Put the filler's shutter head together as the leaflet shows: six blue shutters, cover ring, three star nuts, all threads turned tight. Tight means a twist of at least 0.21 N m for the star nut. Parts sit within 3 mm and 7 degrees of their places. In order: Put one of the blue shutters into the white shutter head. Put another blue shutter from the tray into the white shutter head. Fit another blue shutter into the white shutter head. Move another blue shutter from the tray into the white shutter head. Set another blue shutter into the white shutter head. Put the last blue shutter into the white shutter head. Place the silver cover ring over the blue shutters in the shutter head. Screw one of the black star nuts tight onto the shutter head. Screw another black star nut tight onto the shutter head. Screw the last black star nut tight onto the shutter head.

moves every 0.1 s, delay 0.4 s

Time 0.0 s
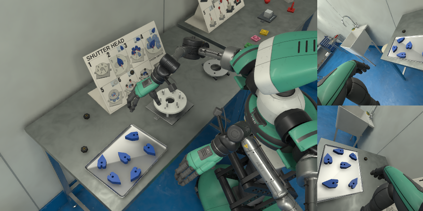C549 R489744458499600500403499475096t515488623i521606624m504606625r487607622l472604602e543732537 L532726373500600501597500525096t515512623i521394624m504394625r487393622l472396602e604712317

hold
Lm500502500
Li498500500m500519499r500511501l500502501
Li496500500m500544485r500542494l502524507
Li495500500m501555462r502563467l506554496
Lm502540457r503550448l507561468
Li498500500m502517469l505538455
Lm501504488l501511465
Lm500501494l500500486
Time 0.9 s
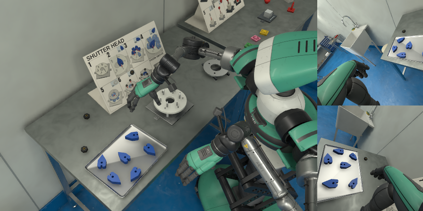C549 R489744458499600500403499475096t515488623i521606624m504606625r487607622l472604602e543732537 L532726373500600501597500525080t515512623i517394624m504440609r488438613l474424609e604712317

Lm500500495r500499495l501500495
Ll501499497
Ri501500500r500489501l500498501 Ll500499497
Ri502500500m501500500r500458494l502476507 Lr500500499l500499499
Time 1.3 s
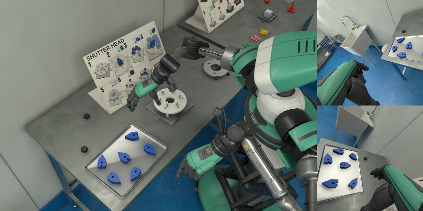C549 R489744458499600500403499475096t515488623i521606624m504606625r487607622l472604602e543732537 L532726373500600501597500525072t515512623i515395624m506456578r490460571l478462563e604712317

Ri502500500m502500500r502437467l506446496
Rm502500500r503450448l507439468
Rl505462455
Rl501489465
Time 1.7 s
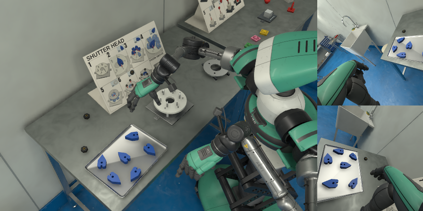C549 R489744458499600500403499475096t515488623i522605624m504606625r487589622l472597606e543732537 L532726373500600501597500525072t515512623i515394624m506456574r490459566l479461560e604712317

Rl500500486
Rr500501495l501500495
Rl501501497 B501501497
Rr500500498l501500498 B502504490
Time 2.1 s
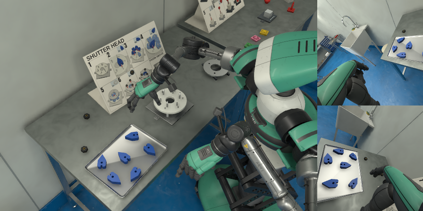C549 R489744458499600500403499475096t515488623i523606624m506606625r490539571l479538566e543732537 L532726373500600501597500525072t515512623i515394624m506456574r490459566l479461560e604712317

Rr500500499l500501499 B505508480
B507512470
B510516460
B512520451
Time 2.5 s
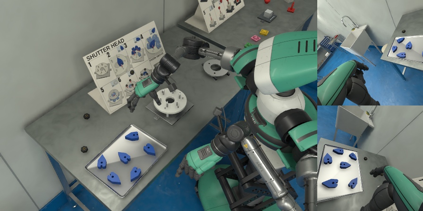C549 R489744459499600500403499476096t515488623i523606624m506606625r490540567l479538560e544732537 L532725374500600500597500524072t515512623i515394624m506456574r490459566l479461560e602712317

B515523443
B517525435
B518527429
L499500500 B520529424
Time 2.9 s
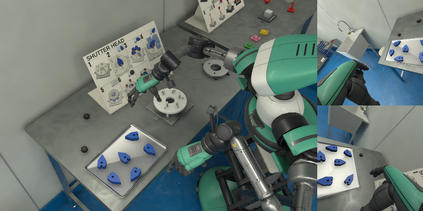C549 R490744467499600500401499487096t515488623i523606624m506606625r490540566l479539560e552732539 L522726378500600500599500513072t515512623i515394624m506456574r490459566l479461560e586712313

R500500500 B521531420
B522532417
B522533415
B522533416
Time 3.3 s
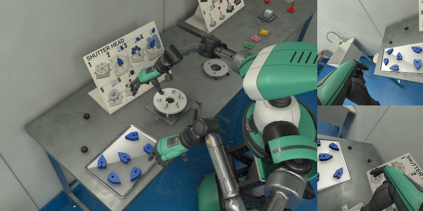C549 R492744482499600500400499507096t515488623i523606624m506606625r490540566l479539560e568732539 L507726387500600501600500493072t515512623i515394624m506456574r490459566l479461560e557712311

B521532417
B521531420
B520529423
B519528428
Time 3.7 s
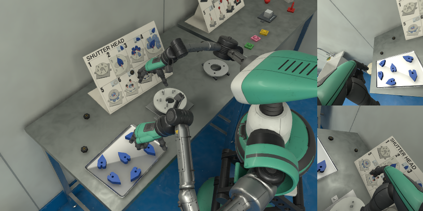C549 R499744498499600500405499530096t515488623i523606624m506606625r490540566l479539560e587732535 L490726403500600501595500469072t515512623i515394624m506456574r490459566l479461560e521712317

B517525434
B515523442
B512520450
B510517459
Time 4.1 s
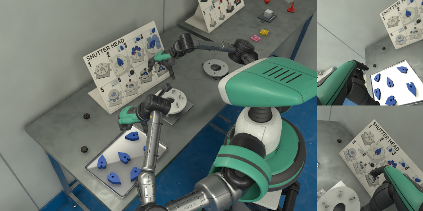C549 R509744511499600500414499551096t515488623i523606624m506606625r490540566l479539560e603732528 L479726420500600500586500449072t515512623i515394624m506456574r490459566l479461560e490712330

B508512468
B505508478
B502504489
hold
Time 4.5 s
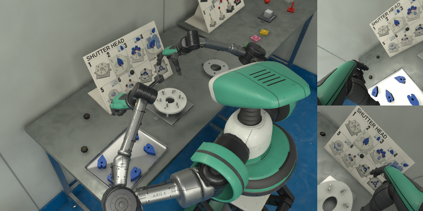C549 R517745518499600500423499563096t515488623i523606624m506606625r490540566l479539560e613732521 L474726433501600500577500436072t515512623i515394624m506456574r490459566l479461560e471712343

hold
hold
hold
R500499502 L498501500500501500500
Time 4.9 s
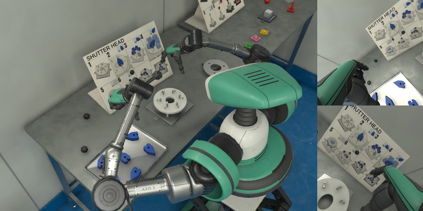C549 R520745521499600500425499566096t515488623i523606624m506606625r490540566l479539560e615732519 L473726437500600500574500433072t515512623i515394624m506456574r490459566l479461560e466712347

R501497510 L492505500500507500500t500494502i500505502
R503493520 L484510501500514500500t500489502i500511502
R505489533 L475520500500523500500t500489501i500511501
R507486543 L471529498500530500500t500489500i500512500
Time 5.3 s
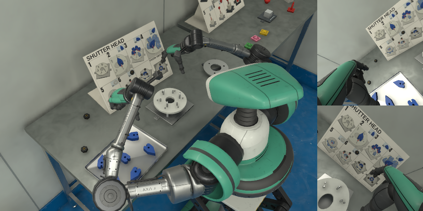C549 R520744521499600500425499566096t515488623i523606624m506606625r490540566l479539560e615732519 L473726437500600500574500433072t515512623i515394624m506456574r490459566l479461560e467713346

R507486546500500500500 L476540491500537500500t500491499i500510499
R506487541 L485548484500541500500t500491500i500505500
R505490531500500500500 L499551477501542500500t500495500i500504500
R504492521 L509551474501542500500i500504500l500500499
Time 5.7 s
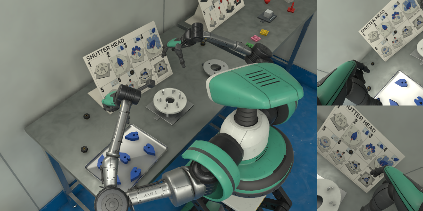C549 R522741533500600500425500566096t515488623i523606624m506606625r490540566l479539560e617730519 L464733437501600500551499414052t515499625i515408626m506456574r490459566l479461560e469718338

R502495511 L515550474501543500500t500493500i500510500m500500498r500500498l500500498
L515550477500542500500t500499500i500502500m500500501r500501500l500500499
L512545483500537500500i500497500m500500501l500500501
L507539490500531500500r500500501l500500501
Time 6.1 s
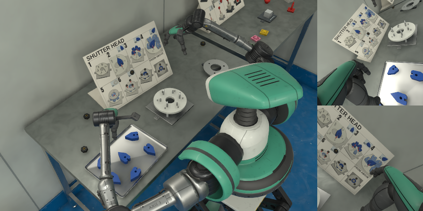C549 R524736547500600500425500566096t515488623i523606624m506606625r490540566l479539560e617728520 L463753429501600500494500400041t515491625i516416625m506456574r490459566l479461560e475722325

L504530496500521500500
L502521498500511500500e496503507
L501511499500505501500
hold
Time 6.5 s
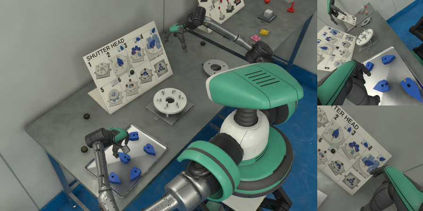C549 R524736548500600500425500566096t515488623i523606624m506606625r490540566l479539560e617728520 L467772422500600500445500417039t515490625i515416625m506456574r490460566l479461560e476726325

hold
hold
L503505502499499499500t500497500i500503500
L507511504499498499500t500491500i500509500
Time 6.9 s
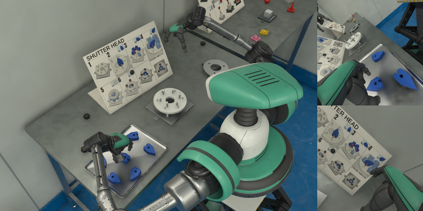C549 R524736548500600500425500566096t515488623i523606624m506606625r490540566l479539560e617728520 L468778422500600500436500423040t515490625i515416625m506456574r490460566l479461560e475726326

L506515504500499500500t500488500i500512500
L503515502t500489500i500512500
L501511500t500490500i500512500
L500506500t500490500i500511500
Lt500500499i500501499
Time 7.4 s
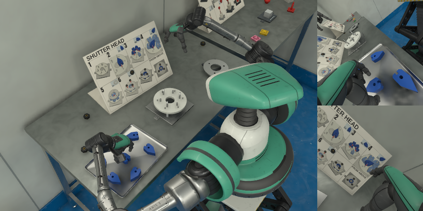C549 R524736548500600500425500566096t515488623i523606624m506606625r490540566l479539560e617728520 L469781423501600499437500422031t515485625i515421625m506456574r490460566l479461560e475728327

Lt500495498i501506498m500500498r500500499l500500499
Lt501489497i502511497m500500497r500500497l501500497
Lt501487497i501513497m500500497
Lt501487497i501513497m500500497r500500497l501499497
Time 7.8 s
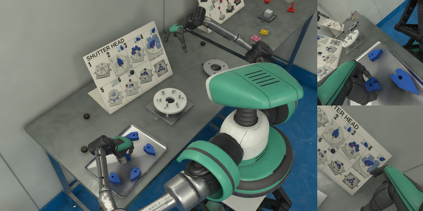C549 R524736548500600500425500566096t515488623i523606624m506606625r490540566l479539560e617728520 L470784423500600500437500422018t515477625i515431626m506456574r490460566l479461560e475728327

Li501513497m500500497r500500497l501500497
Lm500500497l500500498
Lm500500497r500500497l500500498
L500498500
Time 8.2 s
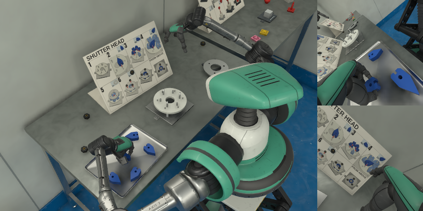C549 R524736548500600500425500566096t515488623i523606624m506606625r490540566l479539560e617728520 L470785423500600500437500422018t515476624i515431625m506456571r490460563l479461557e475728327

L500490500m500500497r500500497l500499498
L501479502500499500500
L508470511500497500500m500500497r499499498l500499498
L517467523500495500500
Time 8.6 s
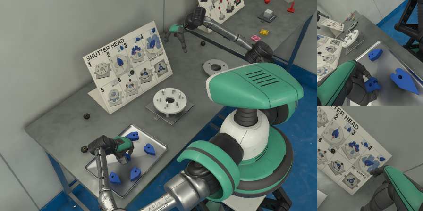C549 R524736548500600500425500566096t515488623i523606624m506606625r490540566l479539560e617728520 L470785423500600500437500422018t515476624i515431625m506456567r491460560l479460554e475728327

L527471537500493500500
L534477546500492500500m500499499r500499499l500499499
L538482550500491500500e483503540
L538483551501491500500e484500545
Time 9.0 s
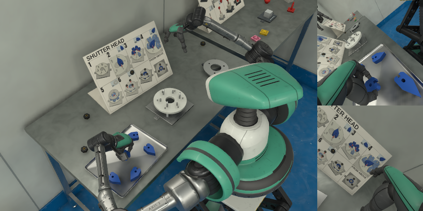C549 R524736548500600500425500566096t515488623i523606624m506606625r490540566l479539560e617728520 L472776426500600500439500421018t515476624i515431625m506456564r490460557l479459552e473727329

L538484551501490500500r500498499
L539484551501490500500
L539485550501490500500
L539487550501491500500
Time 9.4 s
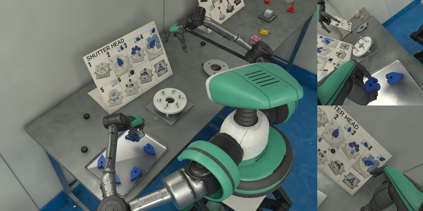C549 R524736548500600500425500566096t515488623i523606624m506606625r490540566l479539560e617728520 L486767444500600499449499414018t515476624i515431625m506455563r490459556l478458551e467729345

L539490551500491500500e503492561
L539494552500490500500e509491561
L539498552501490500500e515492561
L538500550501491500500e519494557
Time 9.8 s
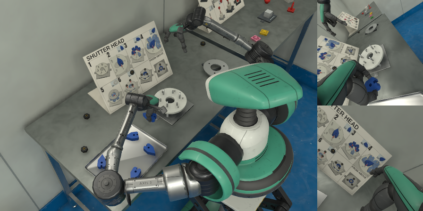C549 R524736548500600500425500566096t515488623i523606624m506606625r490540566l479539560e617728520 L504760467500600499462500407018t515476624i515431625m506455563r490457556l478458551e464728369

L533503544501492500500
L527504536501493501500
L518508524501495501500t500487497
L511510514501497500500
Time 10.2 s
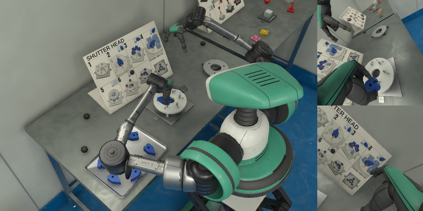C549 R524736548500600500425500566096t515488623i523606624m506606625r490540566l479539560e617728520 L518758486501600499473499404018t515476624i515431625m506455563r490457556l478458551e470725394

L504507506
hold
R500500500
L500500500
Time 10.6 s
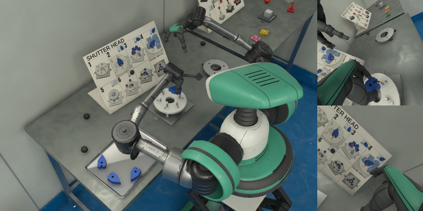C549 R524736548500600500425500566096t515488623i523606624m506606625r490540566l479539560e617728520 L529761499500600499481499402018t515476624i515431625m506455563r490457556l478458551e477725406

hold
L502500499500501501500
L504500499500502501500
L505500499
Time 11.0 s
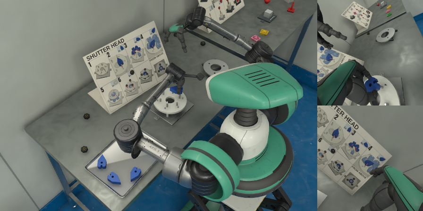C549 R524736548500600500425500566096t515488623i523606624m506606625r490540566l479539560e617728520 L529762500501600500482500402018t515476624i515431625m506455563r490457556l478458551e477725406

L505500499501501500500
L503502499
L501505499
L500508500
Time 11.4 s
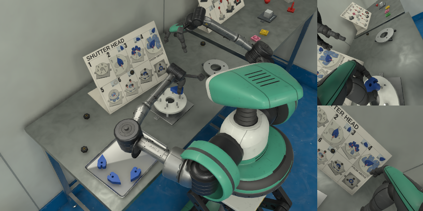C549 R524736548500600500425500566096t515488623i523606624m506606625r490540566l479539560e617728520 L530762500500600500480500402018t515476624i515431625m506455563r490457556l478458551e477725407

L500510500
L500513500
L500515499
L500516499
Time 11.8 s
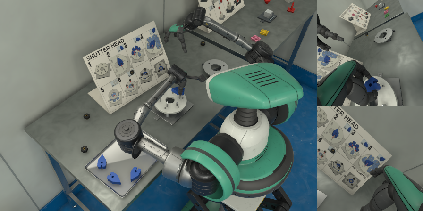C549 R524736548500600500425500566096t515488623i523606624m506606625r490540566l479539560e617728520 L531764500500600501480501402018t515476624i515431625m506455563r490457556l478458551e477727407

L500516499e500504499
L500513500
L500507500
L501503500
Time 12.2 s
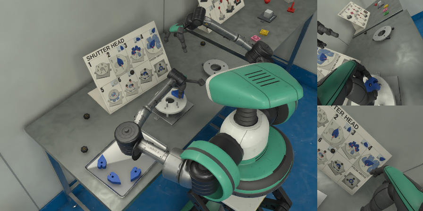C549 R524736548500600500425500566096t515488623i523606624m506606625r490540566l479539560e617728520 L531770500500600501480501402018t515476624i515431625m506455563r490457556l478458551e477730406

hold
hold
L500501500t500494499i501507499
L500500500t501500500i500501500
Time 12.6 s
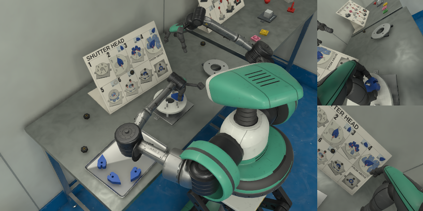C549 R524736548500600500425500566096t515488623i523606624m506606625r490540566l479539560e617728520 L531774500500600501480501402018t514476624i515431625m506455563r490457556l478458551e477730406

Lt500501500i500499500
L500497500t500501500i500498500
L500488500t500502500i500498500
L499477498500501500500t500503500i500497500
L494469490500502500500t500508500i500492500m500501504r500501504l500501503
L486466481500503500500t500511500i500488500m500502507
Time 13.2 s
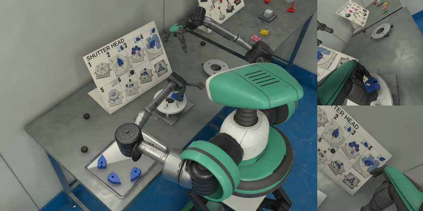C549 R524736548500600500425500566096t515488623i523606624m506606625r490540566l479539560e617728520 L531773500500600501480501402021t515478624i515429625m506455563r490457556l478458551e477730406

L474475466499505500500m500502507r500502507l501502506
L465487454499506500500m500500506l500501504e476497450
L460497447499506500500m500499504r500499503l500500503e477501440
L459501446499506500500m500499503r500500502l500500502e482503436
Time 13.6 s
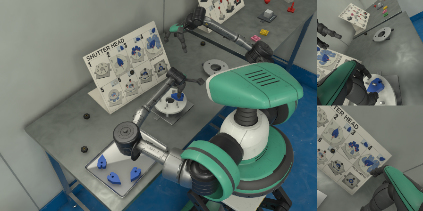C549 R524736548500600500425500566096t515488623i523606624m506606625r490540566l479539560e617728520 L528762496500600501478501403032t514485624i515421626m506456567r490458559l478459553e475726403

L460505446499507500500r500500502e489505435
L461507447499507500500e495505434
L461509447499507499500r500501501l500500501e501504435
L460510446499507499500r500501501e506502435
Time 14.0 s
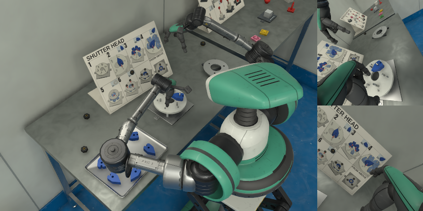C549 R524736548500600500425500566096t515488623i523606624m506606625r490540566l479539560e617728520 L513759476499600501470501405039t514490624i515416625m506456573r490458564l478460557e466726380

L460510446499507500500e511499439
L460510446498506500500l501501501e516496443
L460510446498506500500
L460510446499507500500
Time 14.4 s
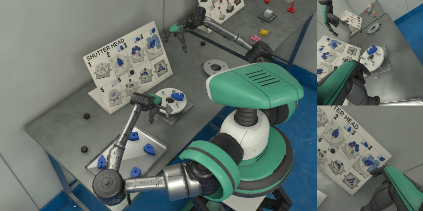C549 R524736548500600500425500566096t515488623i523606624m506606625r490540566l479539560e617728520 L497762455500600501460501408039t514490624i515416625m506456574r490460566l478460559e465727352

L461511446499507500500
L460510447499506500500
L460510447499506500500
L462510448499507500500
